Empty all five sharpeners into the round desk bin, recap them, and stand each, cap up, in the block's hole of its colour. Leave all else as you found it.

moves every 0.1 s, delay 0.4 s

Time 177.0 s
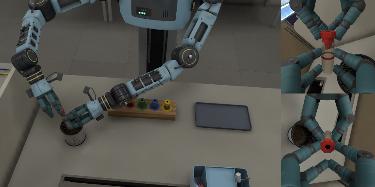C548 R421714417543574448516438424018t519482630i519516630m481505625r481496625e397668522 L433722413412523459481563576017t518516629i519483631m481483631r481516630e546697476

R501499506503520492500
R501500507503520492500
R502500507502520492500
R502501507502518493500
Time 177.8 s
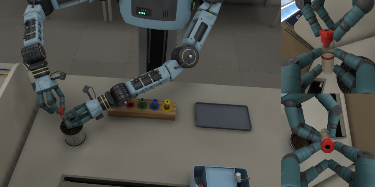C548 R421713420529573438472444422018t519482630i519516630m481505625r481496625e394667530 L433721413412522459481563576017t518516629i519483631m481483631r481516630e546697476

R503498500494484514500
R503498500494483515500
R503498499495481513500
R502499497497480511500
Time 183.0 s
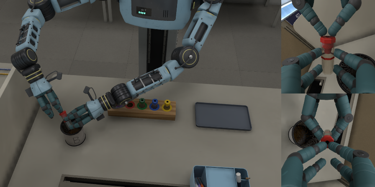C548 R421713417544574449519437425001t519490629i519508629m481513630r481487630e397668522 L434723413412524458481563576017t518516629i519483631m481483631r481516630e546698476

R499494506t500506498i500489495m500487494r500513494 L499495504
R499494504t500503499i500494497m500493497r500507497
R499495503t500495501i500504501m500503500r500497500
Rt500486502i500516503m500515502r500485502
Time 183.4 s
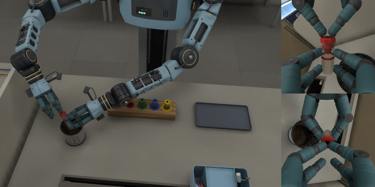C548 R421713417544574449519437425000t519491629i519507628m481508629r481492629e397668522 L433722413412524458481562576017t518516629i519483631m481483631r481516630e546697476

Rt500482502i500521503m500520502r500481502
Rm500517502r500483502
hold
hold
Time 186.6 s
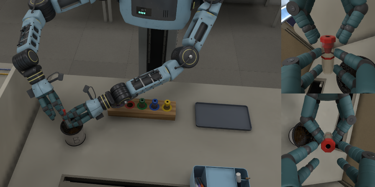C548 R422714417544575450519438424032t519476631i519524631m481524631r481476631e397669521 L433721414412522459481563576017t518516629i519483631m481483631r481516630e546697476

Rt500534479i500453462m500458465r500542465
R500498502t500532480m500468473r500532473
R500497502t500533480i500452461m500467472r500533472
hold
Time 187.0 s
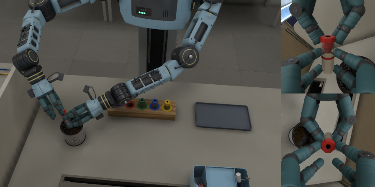C548 R422714417544575450519438424020t519482630i519518631m481509627r481491627e397669521 L433721414412522459481563576017t518516629i519483631m481483630r481516630e546697476

R500497502
hold
hold
hold
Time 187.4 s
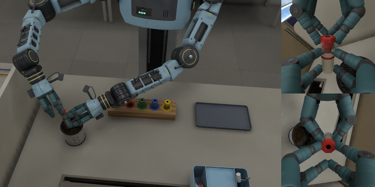C548 R422714417544575450519438424018t519483629i519518630m481505625r481495625e397669522 L433721414411522459481563576017t518516629i519483631m481483630r481516630e546697476

hold
hold
hold
hold
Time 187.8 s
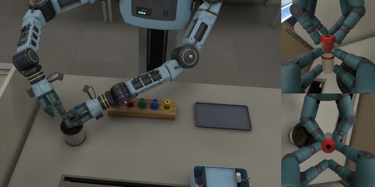C548 R422714417544575450519438424018t519483629i519518630m481505625r481495625e397669522 L433721414411522459481563576017t518516629i519483631m481483630r481516630e546697476

hold
Lt500473485i501541471m501541472r501459471
Lt500489496i500518493m500518493r500482493
Lt500501500i500499500m500499500r500501500
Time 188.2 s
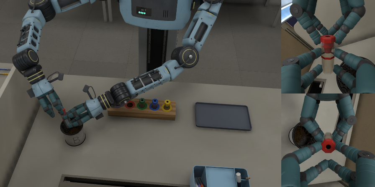C548 R422714417544575450519438424018t519483629i519518630m481505625r481495625e397669522 L433721414411522459481563576017t518516629i519483631m481483630r481516630e546697476

Lt500503500i500497500m500497500r500503500
Lt500505500i500496500m500496500r500504500
Lt500511501i500490500m500490500r500511500
Lt500511501i500490500r500512500
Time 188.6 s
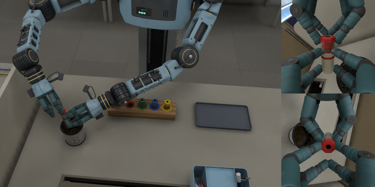C548 R422714417543575450519438424018t519483629i519518630m481505625r481495625e397669522 L433721414411522459481563576019t518516629i519482631m481482631r481517631e546697476

Lt500507501i500493500r500508500
Lr500503500
hold
L503498503r500499500
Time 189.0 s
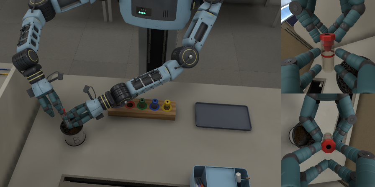C548 R422714417544575450519438424018t519484629i519518630m481505625r481495625e397669522 L433721414412522459481563576033t518525630i519475631m481476631r481524631e546697476

L509496507
L520494512t500505500i500495500m500495500r500505500
R502496504500499501500t500532481i500452460 L537491517500498498500t500509500i500491500m500491500r500509500
R503493508499496503500 L552488519501494495500i500492500
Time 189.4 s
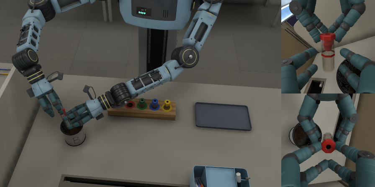C548 R422714417544575450519438424018t519484629i519518630m481505625r481495625e397669522 L433721414412522459481563576043t518529631i519471631m481471631r481530631e546697476

R512492515499492506500 L564487516501490492500
R523494522499488509500 L570488513501488490500
R533496527499485512500 L571490511501487489500
R539499529498483513500 L571492510502487489500e538518521
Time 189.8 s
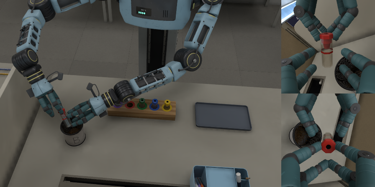C548 R422713418544575450520438424018t519483629i519518630m481505625r481495625e397668522 L440720418412524459482563576054t518535631i519466631m481466631r481534631e555709482

R543500529498481513500 L570493509502487489500
R544501529498481513500 L570493508502488489500
R545501529499480512500e500494498 L569493508502488489500
R545502529499480512500 L569494507502488489500
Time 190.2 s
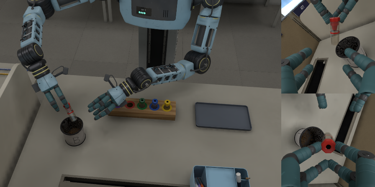C548 R429712425542579455537440429018t519483629i519518630m481505625r481495625e395667526 L462716422421534449479564574060t518538631i519462631m481462631r481538631e568719493

R545502529500479511500 L569494507502488489500
R545502529500479511500 L568495507502488489500
R545502528500479510500 L565495507503489489500
R545503528500479510500 L561496506503490490500
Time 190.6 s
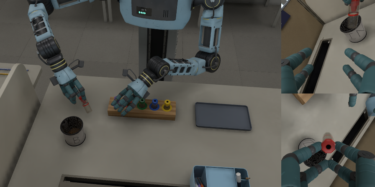C548 R443712434539584462560446441018t519483629i519518630m481505625r481495625e395665527 L486714424434544439477565573060t518538631i519462631m481462631r481538631e581722498

R545504528500479509500 L549496505502492492500
R544507527500479509500 L536497504501494494500
R544512524500479509500 L520499503501496496500e511496501
R542518521500479508500
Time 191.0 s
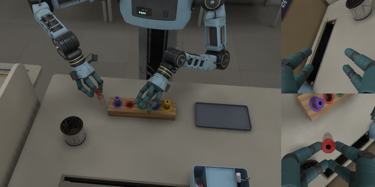C548 R458713444536588470578454458018t519483629i519518630m481505625r481495625e396665523 L508713426448553433475566571060t518538631i519462631m481462631r481538631e592721502

R535524514501481506500 L503500501
R527528508501485505500
R518526503
R511520500500496501500
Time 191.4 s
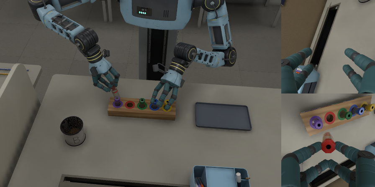C548 R473716452532592478591463479018t519483629i519518630m481505625r481495625e400666515 L520712427457557430475567570060t518538631i519462631m481462631r481538631e597720503

R506512500
hold
hold
hold
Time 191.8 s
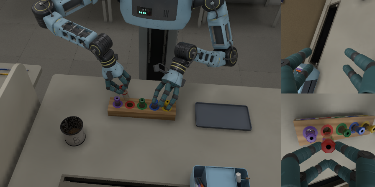C548 R481725455530594484595469493018t519483629i519518630m481505625r481495625e404670510 L520712427457558430475566570060t518538631i519462631m481462631r481538631e597720503

hold
Rt500532482i500452459
hold
R499500500 L499500500
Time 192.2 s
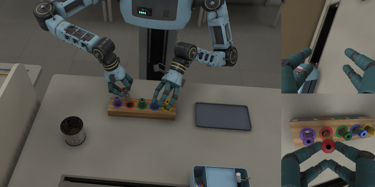C548 R482728455530594484595468494018t519483629i519518630m481505625r481495625e405670509 L520712427457557430475566570060t518538631i519462631m481462631r481538631e597720503

hold
hold
L500500500
hold
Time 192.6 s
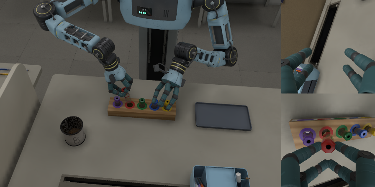C548 R482728455530594484595468494018t519483629i519517630m481505625r481495625e405670509 L520712427457557430475566570060t518538631i519462631m481462631r481538631e597720503

hold
hold
hold
hold
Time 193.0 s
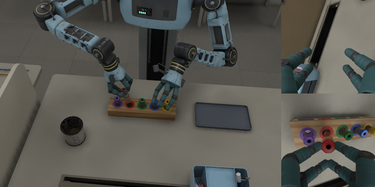C548 R482728454530594484595468494018t519483629i519517630m481505625r481495625e405670509 L520712426457557430475566570060t518538631i519462631m481462631r481538631e597720503

hold
hold
hold
hold
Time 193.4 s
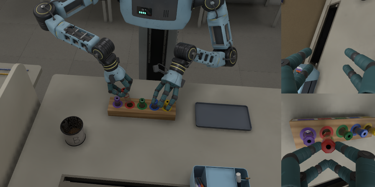C548 R482728454530594484595468494018t519483629i519517630m481505625r481495625e405670509 L520713426457557430475566570060t518538631i519462631m481462631r481538631e597720503

hold
hold
hold
hold
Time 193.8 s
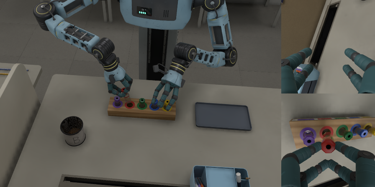C548 R482728454530594484595468494018t519483629i519517630m481505625r481495625e405670509 L520713426457557430475566570060t518538631i519462631m481462631r481538631e597720503

R502507499501499499500
R504513498502499497500
R504516498e504504496
R503513499e503503497
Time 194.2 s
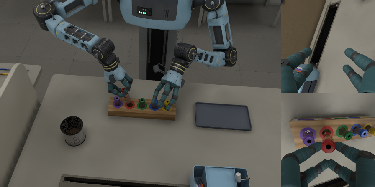C548 R482728454530594484595468494018t519483629i519517630m481505625r481495625e405670509 L520713426457557430475566570060t518538631i519462631m481462631r481538631e597720503

R500507501t500531483i500452458
R498503503501500501500
R500501501503500505500
R505501498505500510500
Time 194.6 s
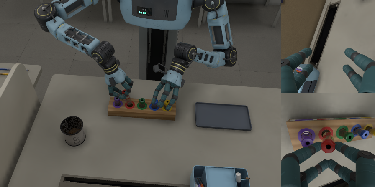C548 R483732454533593486594466494018t519483629i519517630m481505625r481495625e406672508 L520713426457558430475566570060t518538631i519462631m481462631r481538631e597720503

R510503495507500515500
R513504494509500517500
R514504494509500517500
R512504496508500516500
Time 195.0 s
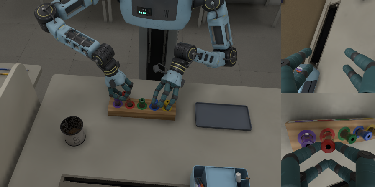C548 R483733454530595488595469493018t519483629i519517630m481505625r481495625e407672506 L520712426457557430475567570060t518538631i519462631m481462631r481538631e597720503

R508502498505500511500
hold
hold
hold
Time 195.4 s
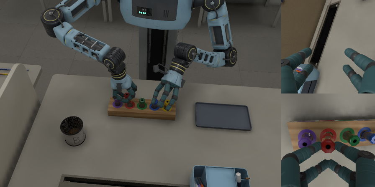C548 R486735452513599498599487491018t519483629i519517630m481505625r481495625e418670495 L520713426457558430475566570060t518538631i519462631m481462631r481538631e597720503

hold
hold
hold
hold
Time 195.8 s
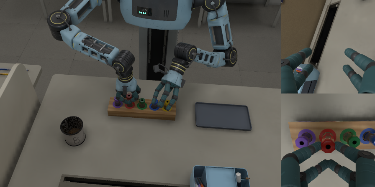C548 R487735451505600501599495491018t519483629i519517630m481505625r481495625e422670493 L520712426457557430475566570060t518538631i519462631m481462631r481538631e597720503

hold
R500501501
R501506500500500502500
R502512500501500503500
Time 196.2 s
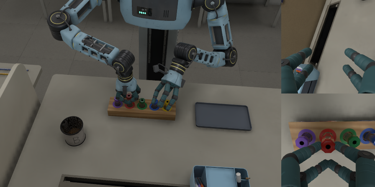C548 R487735451505600501599495491018t519483629i519517630m481505625r481495625e422670493 L520713426457557430475566570060t518538631i519462631m481462631r481538631e597720503

R502514500
R501514501t500525489i501460472m500474481r500526481
Rt500509497i500484494m500490495r500510495
R500504501t500499500i500501500m500501500r500499500
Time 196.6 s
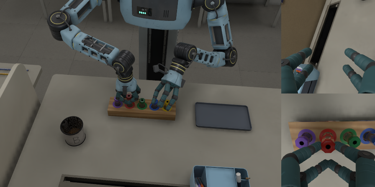C548 R488736451504600501599496491018t519483629i519517630m481505625r481495625e423671492 L520713426457557430475566570060t518538631i519462631m481462631r481538631e597720503

Rt500497500i500503500m500503500r500497500
Rt500496500i500505500m500504500r500496500
Rt500494501i500506500m500512503r500489503
Rt500494501m500514504r500486504
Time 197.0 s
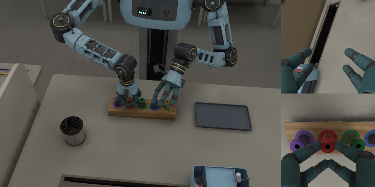C548 R488741451503600502600497491019t519482630i519518630m481505626r481495626e424672492 L520713426457557430475566570060t518538631i519462631m481462631r481538631e597720503

Rt500497501i500503501m500513504r500487504
R500498501m500509502r500491502
R500491501m500505501r500494501
R500481501t500495500i500505500m500509501r500491501
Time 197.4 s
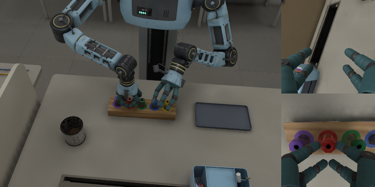C548 R488741451503600502600497491030t519477630i519523631m481513627r481488627e424672492 L520713426457557430475566570060t518538631i519462631m481462631r481538631e597720503

R501466504t500487500i500513500m500515501r500485501e495483500
R502453507
R504450514
R506453519
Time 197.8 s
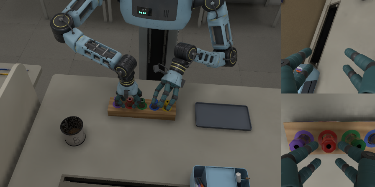C548 R488739451503600502600497491035t519475631i519525631m481523630r481477630e424671492 L520713426457557430475566570060t518538631i519462631m481462631r481538631e597720503

R506465519r500498500
R504476515
R503487510
hold
